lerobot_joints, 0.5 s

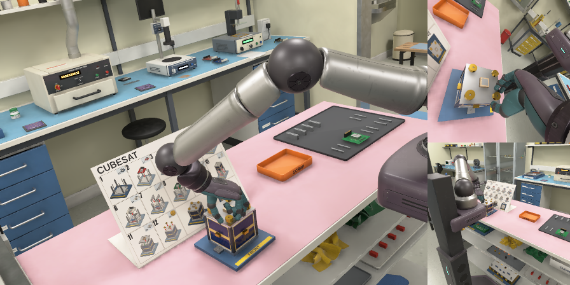R joints -56 69 -23 61 5 87 151, 461 310 987, 0 -1 -100, -39 -92 1, 28, tips 15 25 124, 23 68 125, 6 68 125, -10 40 67, -21 39 60. Torso joints 851. Base. Camera -223 833 1585, 73 -55 -41, -64 -75 -14
{"j1.pos": -55.7, "j2.pos": 68.7, "j3.pos": -23.1, "j4.pos": 60.6, "j5.pos": 5.3, "j6.pos": 87.1, "j7.pos": 151.0, "grip.pos": 29, "thumb_x.pos": 15.1, "thumb_y.pos": 25.0, "thumb_z.pos": 124.0, "index_x.pos": 23.3, "index_y.pos": 67.8, "index_z.pos": 124.9, "middle_x.pos": 5.9, "middle_y.pos": 68.4, "middle_z.pos": 124.9, "ring_x.pos": -10.1, "ring_y.pos": 40.2, "ring_z.pos": 66.6, "little_x.pos": -21.4, "little_y.pos": 39.0, "little_z.pos": 60.1, "t1.pos": 851.1, "forward.pos": 0.0, "left.pos": 0.0, "turn_left.pos": 0.0}

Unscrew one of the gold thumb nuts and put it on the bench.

{"j1.pos": -56.0, "j2.pos": 68.5, "j3.pos": -23.1, "j4.pos": 61.1, "j5.pos": 4.9, "j6.pos": 86.6, "j7.pos": 150.2, "grip.pos": 16, "thumb_x.pos": 15.3, "thumb_y.pos": 31.6, "thumb_z.pos": 124.0, "index_x.pos": 23.3, "index_y.pos": 61.8, "index_z.pos": 125.0, "middle_x.pos": 5.9, "middle_y.pos": 60.7, "middle_z.pos": 124.9, "ring_x.pos": -10.1, "ring_y.pos": 40.2, "ring_z.pos": 66.7, "little_x.pos": -21.1, "little_y.pos": 39.0, "little_z.pos": 60.2, "t1.pos": 851.1, "forward.pos": 0.0, "left.pos": 0.0, "turn_left.pos": 0.0}
